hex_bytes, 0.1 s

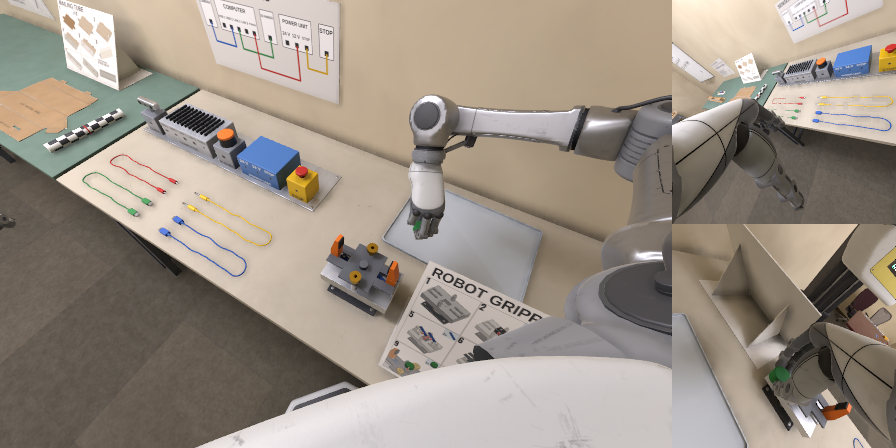R 195 531 381, -1 100 1, -8 1 -100, 18, tips 16 34 133, 26 68 135, 7 68 135, -11 46 60. L -506 361 205, 0 100 0, 30 0 -95, 104, tips 9 10 133, 25 -112 135, 6 -113 135, -11 -113 131. Base. Camera 733, 0 81 59, 100 0 0

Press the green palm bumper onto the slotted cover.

6B185E7C080181362BF878007F380080680C7FE800800800800800800800800800800800800000800800800800800800800800800800800800800800800
